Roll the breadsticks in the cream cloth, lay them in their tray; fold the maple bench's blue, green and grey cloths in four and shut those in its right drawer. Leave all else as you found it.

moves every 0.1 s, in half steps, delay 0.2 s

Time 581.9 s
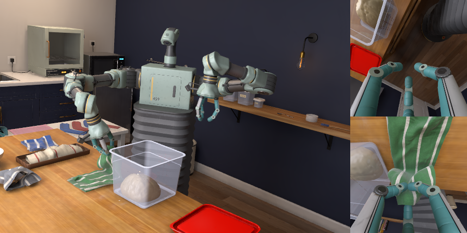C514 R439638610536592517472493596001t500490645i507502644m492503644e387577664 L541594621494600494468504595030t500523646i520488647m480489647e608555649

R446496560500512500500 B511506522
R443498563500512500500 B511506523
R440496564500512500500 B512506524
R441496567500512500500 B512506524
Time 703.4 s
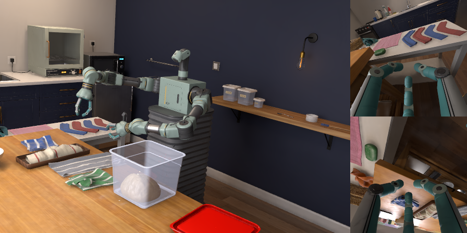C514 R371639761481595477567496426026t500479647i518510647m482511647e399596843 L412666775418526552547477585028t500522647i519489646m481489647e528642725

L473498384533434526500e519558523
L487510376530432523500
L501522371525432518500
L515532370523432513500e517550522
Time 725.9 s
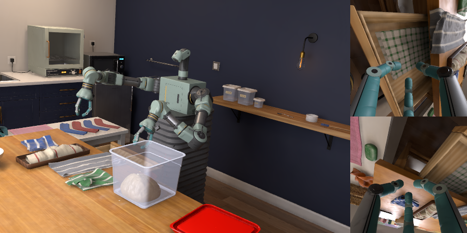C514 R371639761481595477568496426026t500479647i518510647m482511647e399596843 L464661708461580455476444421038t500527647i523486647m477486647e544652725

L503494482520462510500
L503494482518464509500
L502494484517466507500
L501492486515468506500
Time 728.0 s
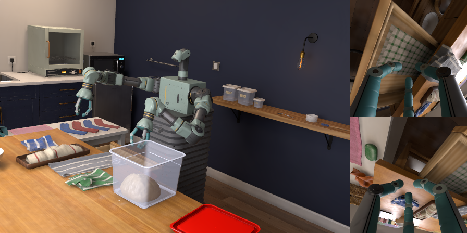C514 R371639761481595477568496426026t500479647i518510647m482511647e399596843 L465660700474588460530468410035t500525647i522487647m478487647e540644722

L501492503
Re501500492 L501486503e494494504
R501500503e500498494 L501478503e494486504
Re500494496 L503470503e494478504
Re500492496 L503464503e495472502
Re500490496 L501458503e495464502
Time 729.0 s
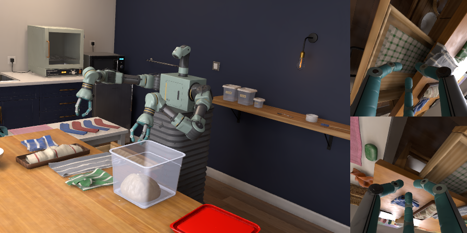C514 R371639761481596477568496426026t500479647i518510647m482511647e398593843 L465652700474588460530468410035t500525647i522487647m478487647e540635722

Re500484494 L501442503e495448502
Re502482494 L501444503e494450504
Re502482494 L503446503e494452504
Re503482493 L503450503e493456506
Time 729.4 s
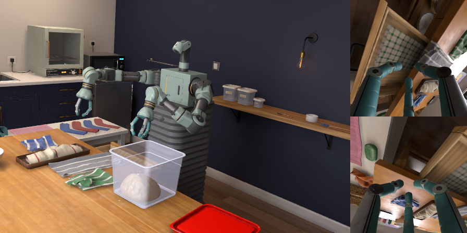C514 R371639761481596477567496426026t500479647i518510647m482511647e397590844 L465643700474588460530468410035t500525647i522487647m478487647e540626722

R501498503e503484493 L502456505e494462504
R501496503e505488493 L500462504e494470504
Re505492493 L501470503e494478504
L501480503
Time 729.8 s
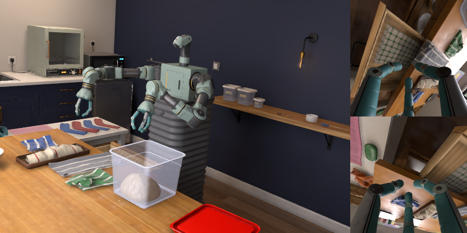C514 R371639761481596477568496426026t500479647i518510647m482511647e397587844 L465635700474588460530468410035t500525647i522487647m478487647e541619722

hold
hold
L501494503
hold
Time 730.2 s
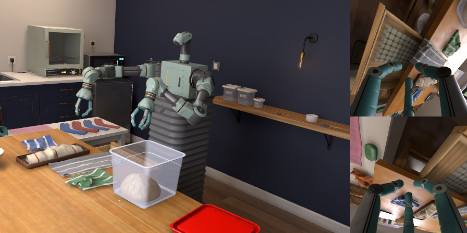C514 R371640761481596477568496426026t500479647i518510647m482511647e397586844 L465633700474588460530468410035t500525647i522487647m478487647e540617722

hold
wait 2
B503501500
B509503500
B517506500
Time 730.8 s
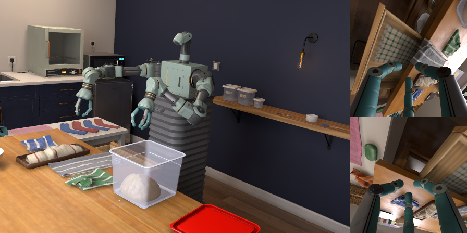C514 R371639761481595477568496426026t500479647i518510647m482511647e397586844 L465632700474588460530468410035t500525647i522487647m478487647e540617722

B525508501
B532510501
B538512501
B542514501
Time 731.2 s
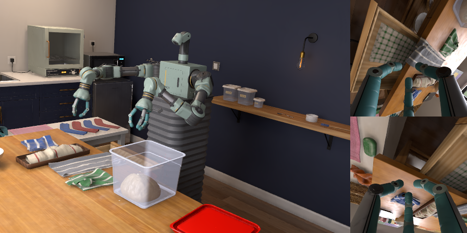C514 R366639752481595477568496427026t500479647i518510647m482511647e393586834 L460632691474588460530468410035t500525647i522487647m478487647e535617713

B545515501
B548515501
B549516501
B549516501
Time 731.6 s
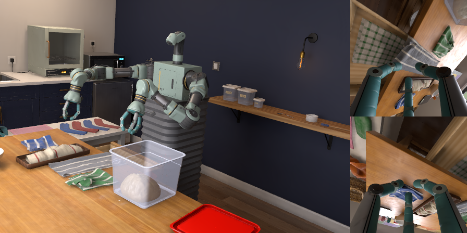C514 R358639733481595477568496427026t500479647i518510647m482511647e383586816 L452632673474588460531468410035t500525647i522487647m478487647e527617695

B547515501
B544514501
B540513501
B535512501
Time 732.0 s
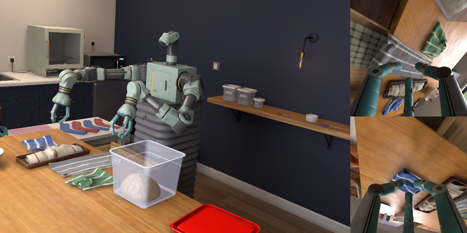C514 R348640713481596477568496427026t500479647i518510647m482511647e374586797 L442633653474588460531468410035t500525647i522487647m478487647e518616676

R504494506 B529510501
B522507500
B515504500
hold
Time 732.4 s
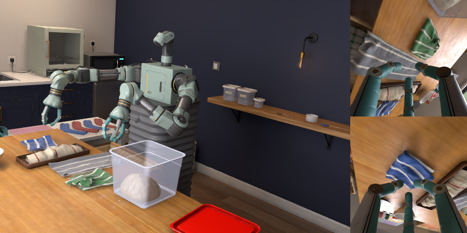C514 R343640701481596477568496427026t500479647i518510647m482511647e368586785 L437633641474588460531468410035t500525647i522487647m478487647e513616664

hold
hold
hold
hold
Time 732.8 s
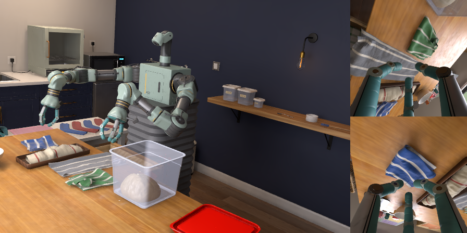C514 R342639700481595477568496427026t500479647i518510647m482511647e367586784 L436632640474588460531468411035t500525647i522487647m478487647e512616663

hold
hold
hold
hold
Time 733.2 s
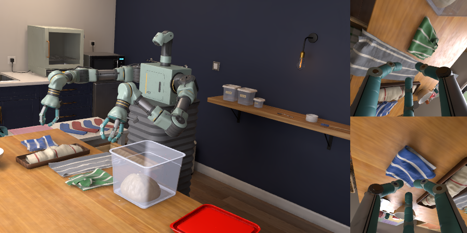C514 R342640700481596477568496427026t500479647i518510647m482511647e367586783 L436633640475588460531468410035t500525647i522487647m478487647e511617663

hold
hold
hold
hold
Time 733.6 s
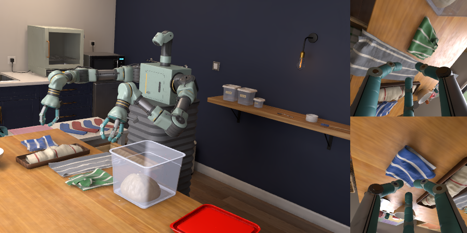C514 R342639700481595477568496427026t500479647i518510647m482511647e367586783 L436632640474588460531468411035t500525647i522487647m478487647e512616663

hold
R493504508495502496500i501500500m499500500
R481512514489504489500t500499500i501501500
R468524522483506483500
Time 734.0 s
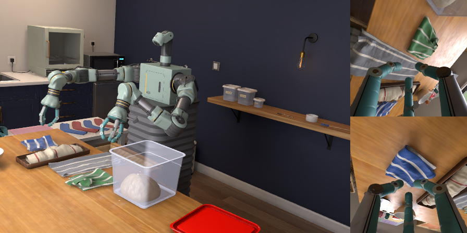C514 R342639700481595477568495427026t500479647i518510647m482511647e367586783 L436632640474588460531468410035t500525647i522487647m478487647e511616663

R458532524479506477500t500498500i501501500m499501500
R452538528476508473500t500499500
R450542529475508471500t500499500i501501500m499501500
R450544529475508471500
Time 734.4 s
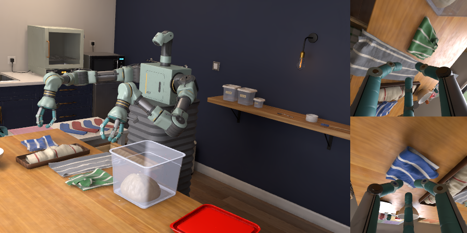C514 R336644703492594468564481426029t500477647i519511647m481511647e365592788 L436632640474588460531468411035t500525647i522487647m478487647e511616663

R455544527476508473500t500499500i501501500m499501500
R463542522482506480500i501500500
R474538516487504484500
R486534507
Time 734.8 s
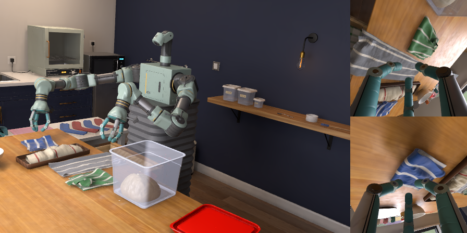C514 R328652706504590457557462427031t500476647i520512647m480512647e365598791 L436632640475588460531468411035t500525647i522487647m478487647e511616663

R497532503
R503528497
R506526496
R508524497
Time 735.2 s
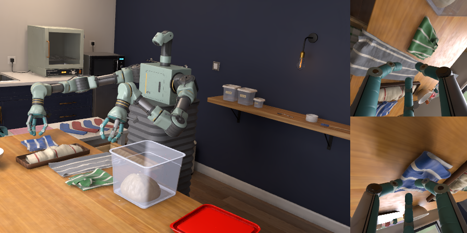C514 R326658707508588454554457428031t500476647i520512647m480512647e367601789 L436632640475588460531468411035t500525647i522487647m478487647e511616663

R510524497
R510518497
R507514498
hold
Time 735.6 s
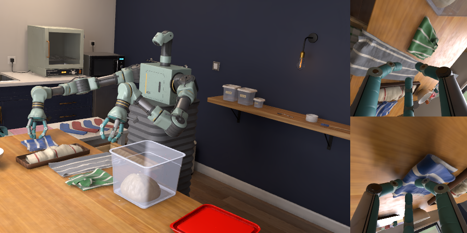C514 R327662706508588454554458428031t500476647i521512647m480512647e368603787 L436632640475588460531468411035t500525647i522487647m478487647e511616663

hold
hold
R506500502t500498500
hold
Rt500497501
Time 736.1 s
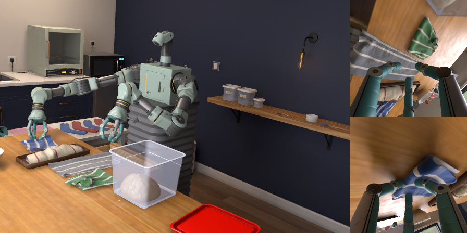C514 R327663705508588454554458428031t500477646i521512647m480512647e368604786 L436632640475588460531468411035t500525647i522487647m478487647e511616663

Rt500501500i497498499m504497498
R506500502t500506498i491495496m509494496
Rt500510496i486492493m514491493
Rt500510496i487493494m512493494
Rt500495503i507504504m493504504
Rt500494504i507504505m494504505
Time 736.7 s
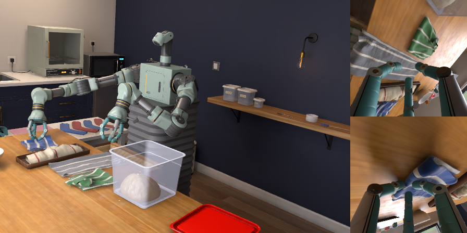C514 R327664705508589454554458428009t500485643i510506642m490505642e369604786 L436632640475588460531468410035t500525647i522487647m478487647e511616663

Rt500499502i502501502m499501502
R506498502t500507497i491495496m509495496
Rt500499501i502501501m497502501
Rt500499501i502501501m498501501
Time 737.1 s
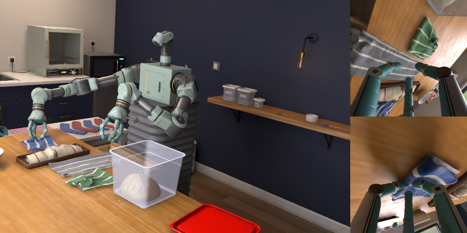C514 R327663705508588454554458428015t500483646i513508645m488507645e369604786 L436632640474588460531468411035t500525647i522487647m478487647e511616663

R506498502t500501500i499500500m501500500
R506498500t500507497i492495496m509495496
R506500500t500511495i487492493m513492493
Rm511493494
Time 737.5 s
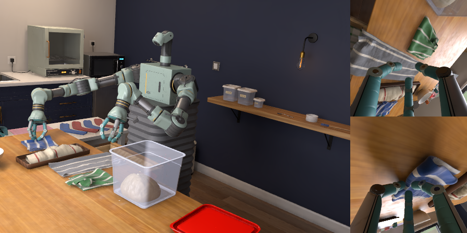C514 R327664705508588454554458428011t500485645i511507644m489506644e369604786 L436632640475588460531468411035t500525647i522487647m478487647e511616663

Rt500507497i492495495
R506498502i493495496
R506500500t500508497m508495495
hold
Ri492495496m509495495
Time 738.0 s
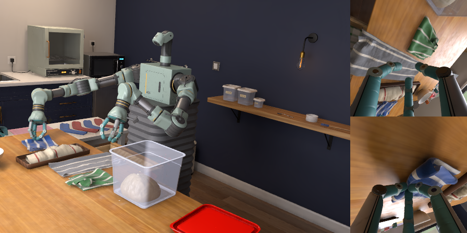C514 R327664705508588454554458428001t500489644i505504642m494504642e369604786 L436632640474588460531468411035t500525647i522487647m478487647e511616663

Rt500508496
Rt500509496i492494495m509494494
Rm510494494
hold
Ri491494495
hold
Rt500510495
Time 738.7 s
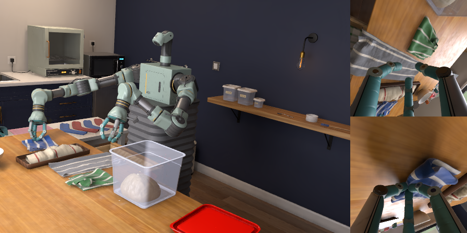C514 R328664704508588454554458428000t500489645i505504643m494504644e369604786 L436632640474588460531468411035t500525647i522487647m478487647e511616663

Ri491494494m511493494
hold
Ri491493494m511493493
Ri490493494
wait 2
R506492502
R506484500t500511495
R507476498502500501500
R509468495503502503500
R509462493505502504500
R512458492505502504500t500511494m512492492
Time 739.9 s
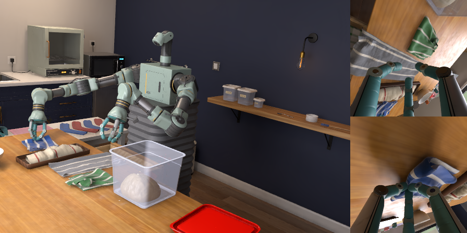C514 R328663704508589454554458427000t500489646i505504644m494504644e369603786 L436632640475588460531468411035t500525647i522487647m478487647e511616663

R514454491507500505500
R516452487510500506500
R519446484512502509500
R523444481515502510500
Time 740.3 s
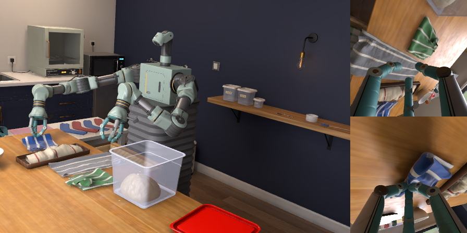C514 R329656702505590457555462426000t500489646i505504644m494504644e368599785 L436632640474588460531468411035t500525647i522487647m478487647e511616663

R522446483515502510500
R519454486513502510500
R512468492
hold
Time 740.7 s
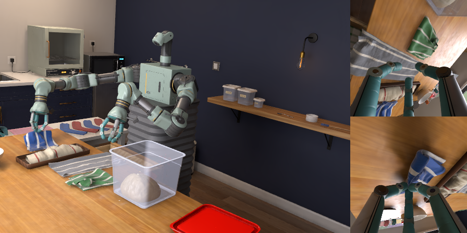C514 R332648699500593464556471422000t500489646i505504644m494504644e369593781 L436632640475588460531468411035t500525647i522487647m478487647e511616663

hold
hold
hold
hold
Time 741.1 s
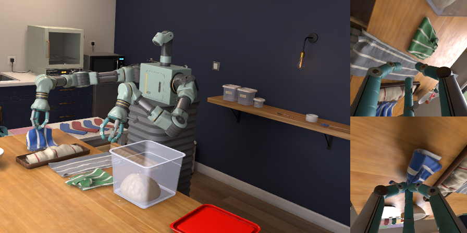C514 R332646698498594467556474421000t500489646i505504644m494504644e369591780 L436632640475588460531468411035t500525647i522487647m478487647e511616663

hold
R512480496503498503500
R521462491506498507500
R531440482510496508500
R536428480513496511500
R537422478513496511500
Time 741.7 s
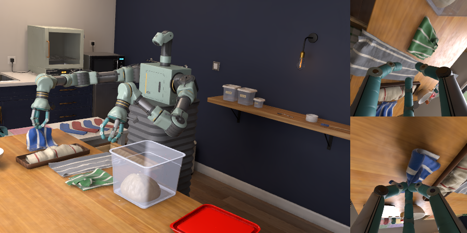C514 R334643697496595468557476421000t500489646i505504644m494504644e369588779 L436632640475588460531468411035t500525647i522487647m478487647e511616663

R537426482513496511500
R533434492513496510500
R534442501512494507500
R535448510510494506500
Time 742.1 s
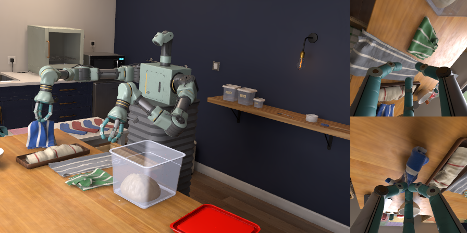C514 R339631694491596475560485421000t500489646i505504644m494504644e372579774 L436632640474588460531468411035t500525647i522487647m478487647e511616663

R537452515511496504500
R538458519509496504500
R537462521509496504500
R532468521507496503500
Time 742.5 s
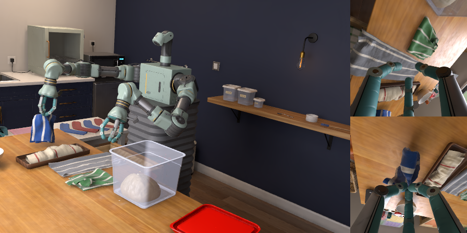C514 R344623695488597481563493422000t500489646i505504644m494504644e372573774 L436632640474588460531468411035t500525647i522487647m478487647e511616663

R525474518506498502500
R516482513
hold
hold
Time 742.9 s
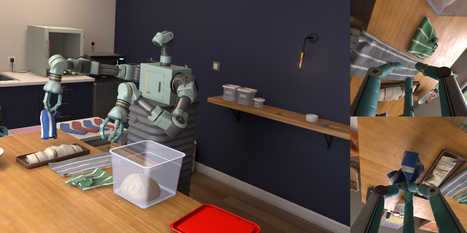C514 R349619697486598484564497423000t500489646i505504644m494504644e371570776 L436632640474588460531468411035t500525647i522487647m478487647e511616663

hold
R503498503
hold
hold
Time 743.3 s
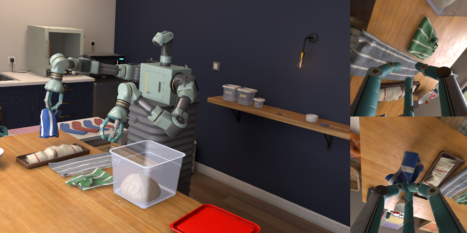C514 R350618698486598485564497423000t500489646i505504644m494504644e371570776 L436632640474588460531468410035t500525647i522487647m478487647e511616663

hold
hold
hold
hold
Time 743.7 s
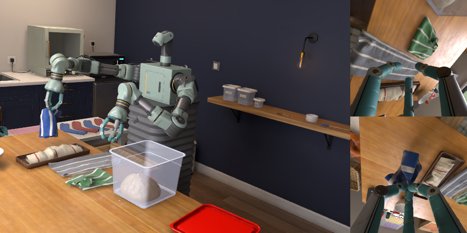C514 R350618698486598485564497423000t500489646i505504644m494504644e371570776 L436632640474588460531468410035t500525647i522487647m478487647e511616663

hold
hold
hold
hold
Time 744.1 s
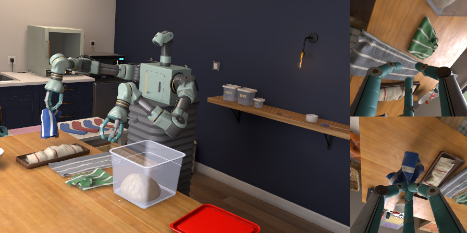C514 R350618698486598485564497423000t500489646i505504644m494504644e371570776 L436632640474588460531468410035t500525647i522487647m478487647e511616663

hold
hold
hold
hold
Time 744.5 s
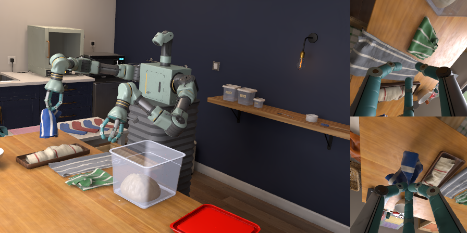C514 R350618698486598485564497423000t500489646i505504644m494504644e371570776 L436632640474588460531468411035t500525647i522487647m478487647e511616663

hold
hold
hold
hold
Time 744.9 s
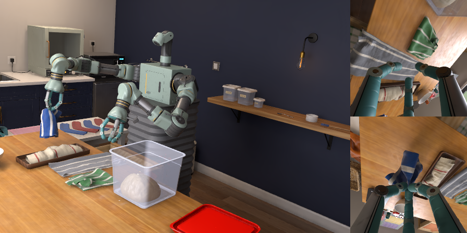C514 R350618698486598485564497423000t500489646i505504644m494504644e371570776 L436632640474588460531468411035t500525647i522487647m478487647e511616663

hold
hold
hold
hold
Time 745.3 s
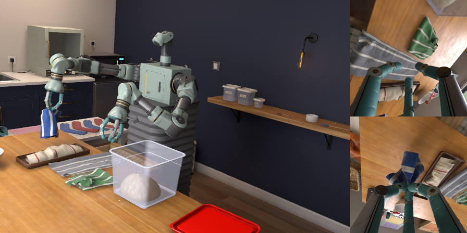C514 R350618698486598485564497423000t500489646i505504644m494504644e371570776 L436632640474588460531468411035t500525647i522487647m478487647e511616663

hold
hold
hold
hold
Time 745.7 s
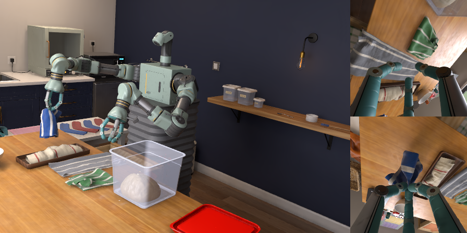C514 R350618698486598485564497423000t500489646i505504644m494504644e371570776 L436632640474588460531468410035t500525647i522487647m478487647e511616663

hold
R511498515
R521498528503498499500
R532500543
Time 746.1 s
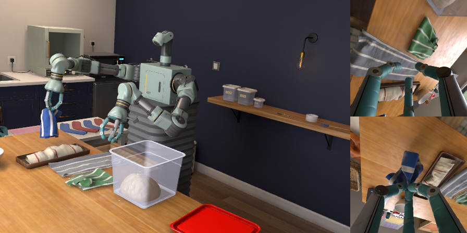C514 R350618698486598485564497423000t500489646i505504644m494504644e371570776 L436632640474588460531468410035t500525647i522487647m478487647e511616663

R541500555503498499500
R548502564503498499500
R553504573503498497500
R558504577504498495500
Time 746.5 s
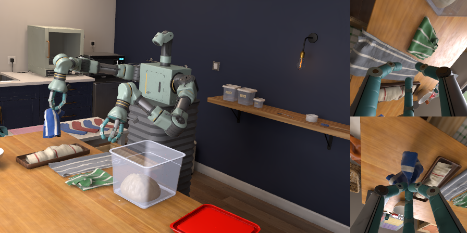C514 R354618704487598486565498424000t500489646i505504644m494504644e367570784 L436632640474588460531468410035t500525647i522487647m478487647e511616663

R559504579504496495500
R559504579
R559506579503496497500
R559508579504496495500
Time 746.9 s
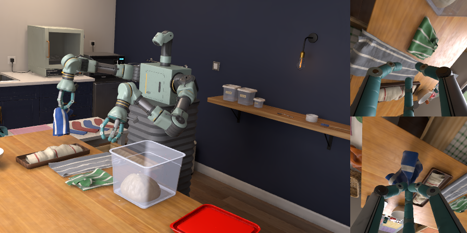C514 R363619716489599487566498425000t500489646i505504644m494504644e363571795 L436632640474588460531468410035t500525647i522487647m478487647e511616663

R559510579506496496500
R559512584506496496500
R560514586506494496500
R560518586507494494500
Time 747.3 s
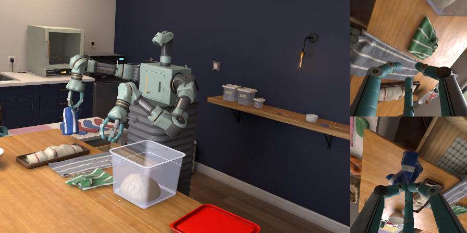C514 R372621729490599489568498426000t500489646i505504644m494504644e361572804 L436632640474588460531468410035t500525647i522487647m478487647e511616663

R560522582507494494500
R554526571
R547528560504496495500
R539536543503498497500
